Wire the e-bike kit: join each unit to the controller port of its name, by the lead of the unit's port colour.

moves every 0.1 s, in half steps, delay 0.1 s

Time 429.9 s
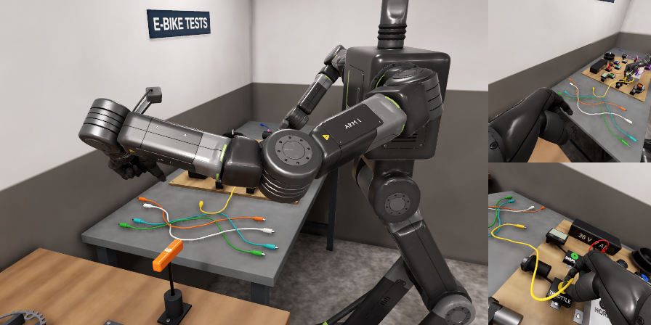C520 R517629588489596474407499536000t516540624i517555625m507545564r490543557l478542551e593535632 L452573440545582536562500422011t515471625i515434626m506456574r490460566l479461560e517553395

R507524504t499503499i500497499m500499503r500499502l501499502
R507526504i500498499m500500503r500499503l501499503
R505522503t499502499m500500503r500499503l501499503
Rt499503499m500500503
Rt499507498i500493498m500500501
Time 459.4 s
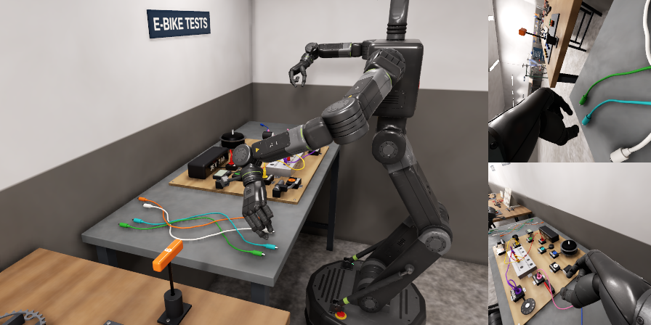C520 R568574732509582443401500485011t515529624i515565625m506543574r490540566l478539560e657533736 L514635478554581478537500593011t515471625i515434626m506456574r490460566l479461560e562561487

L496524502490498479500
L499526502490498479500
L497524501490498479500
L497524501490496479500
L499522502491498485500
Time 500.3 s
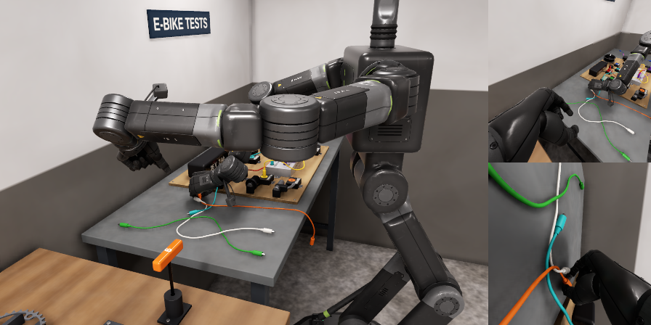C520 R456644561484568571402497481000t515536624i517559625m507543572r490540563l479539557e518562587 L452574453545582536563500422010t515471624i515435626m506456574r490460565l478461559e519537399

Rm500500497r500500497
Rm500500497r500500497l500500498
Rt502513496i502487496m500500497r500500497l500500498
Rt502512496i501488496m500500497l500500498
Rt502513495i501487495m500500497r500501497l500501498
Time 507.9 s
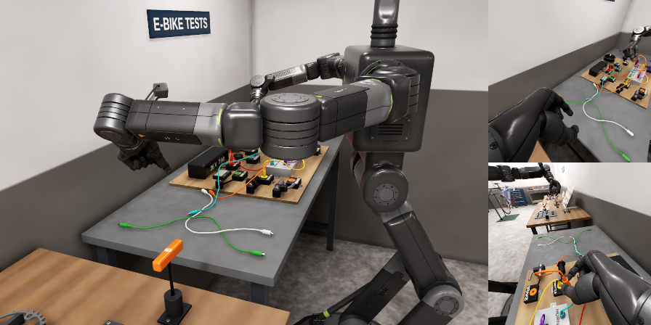C520 R518600614544576452426500432000t516536624i516559625m507545562r490543556l478542551e586543646 L452574454545582536563500422010t515471624i515435626m506456574r490460565l478461559e519537399

R527590558498486496500t502525489i505475488e462530492
R521592545t501517494i503482493
R515580529502496501500t501514495i503486495
R511556516502498501500t500511496i502488496
R506528506t500513495i502487495
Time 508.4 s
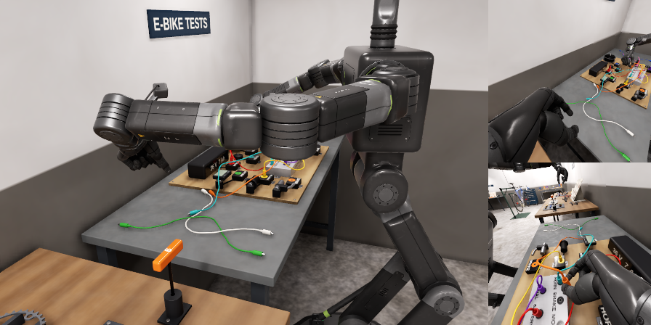C520 R523620624548575454431500428001t516536624i516559625m507545562r490543556l478542551e579550644 L452574454545582536563500422010t515471624i515435626m506456574r490460566l478461559e519537399

Rt500511496i501488495
hold
R501498498t500512496i502488496
hold
hold
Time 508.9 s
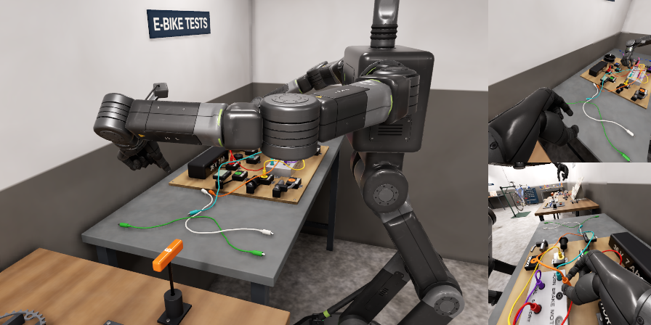C520 R523621624548575454431500427001t516536624i516559625m507545562r490543556l478542551e578551644 L452574454545582536563500422010t515471624i515435626m506456574r490460565l478461559e519537399

hold
hold
R502496497
R500496496
hold
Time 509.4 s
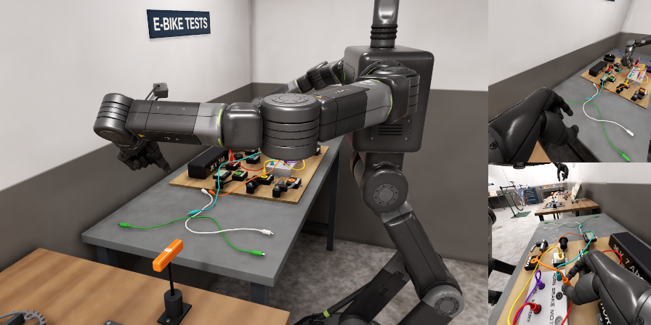C520 R523621624548575454431500427001t516536624i516559625m507545562r490543556l478542551e578551644 L452574454545582536563500422010t515471624i515435626m506456574r490460566l478461559e519537399

hold
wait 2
R510504499493500493500
R518510497483500486500
R525518497475500479500
R524518499475500479500
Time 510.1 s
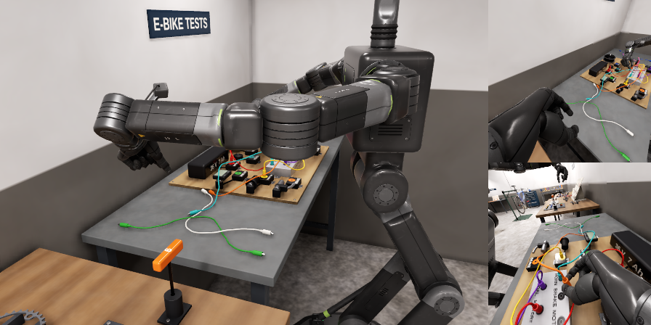C520 R525622624552569449431499428001t516536624i516559625m507545562r490543556l478542551e575554642 L452574454545582536563500422010t515471624i515435626m506456574r490460565l478461559e519537399

R523516498479500481500
R518514497481500485500
R513512499
R506514499495498497500
R503512499t499512496
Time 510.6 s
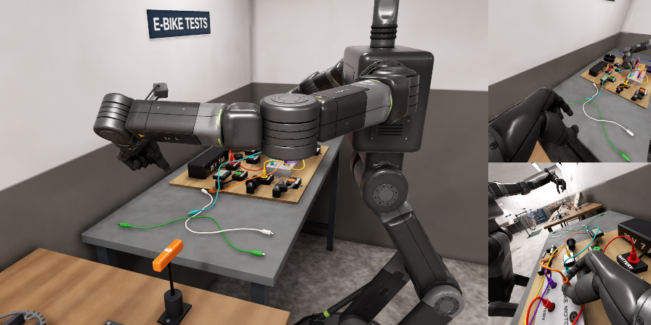C520 R529626623559554440431496428001t516536624i516559625m507545562r490543556l478542551e570562639 L452574454545582536563500422010t515471624i515435626m506456574r490460566l478461559e519537399

R502512497
R501508498
R501506498
Rt501513496i503486495
Rt501516494i503483493
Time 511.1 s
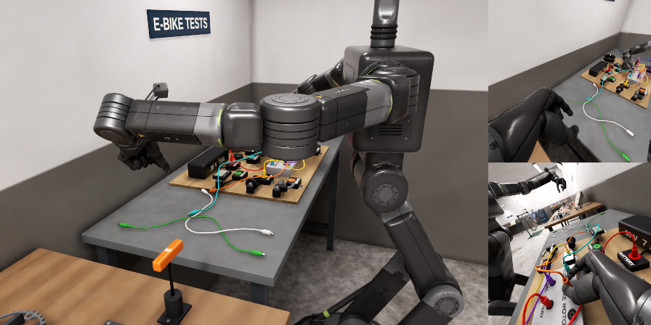C520 R529628623560553440431496428001t515536624i516559625m507545562r490543556l478542551e568564637 L452574454545582536563500422010t515471624i515435626m506456574r490460566l478461559e519537399

Rt501519493i503480492
Rt501523491i503478490
Rt502525489i505476488
Rt502528487i505473486
hold
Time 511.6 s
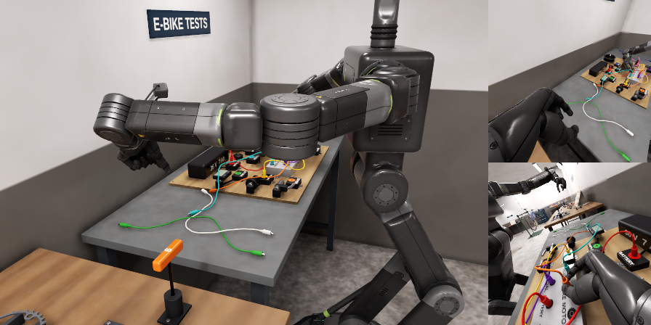C520 R529628623560553440431496428000t515536624i516558624m507545562r490543556l478542551e568564637 L452574454545582536563500422010t515471624i515435626m506456574r490460565l478461559e519537399

Ri505474487
R501502498
R501506498
R501508498
R503510499
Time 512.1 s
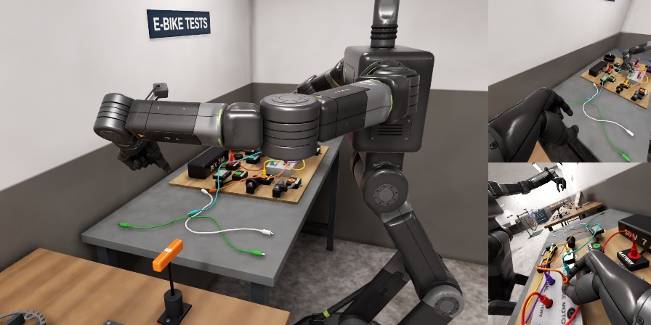C520 R529629623560553440431496428000t516537624i517558625m507545562r490543556l478542551e568564637 L452574454545582536563500422010t515471624i515435626m506456574r490460565l478461559e519537399

R503510499
R504510498
hold
hold
R502498497t499514495i502486494
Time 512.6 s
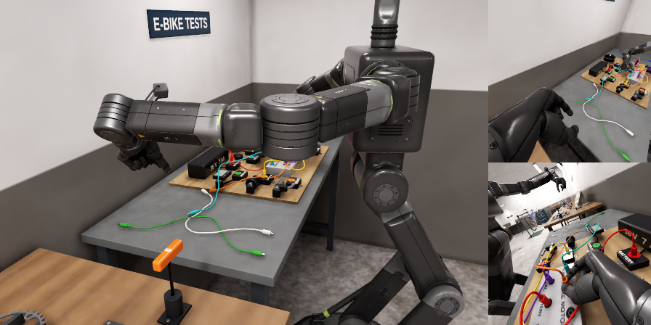C520 R529629623560553440431496428000t517537624i517558625m507545562r490543556l478542551e567565637 L452574453545582536563500422010t515471624i515435626m506456574r490460565l478461559e519537399

R503492495t499500500i500499500
R502492494t500499500i500501500
R502492497502502501500t501499500i500501500
R502490497511502509500t501499500i500502500
R505486496520502520500
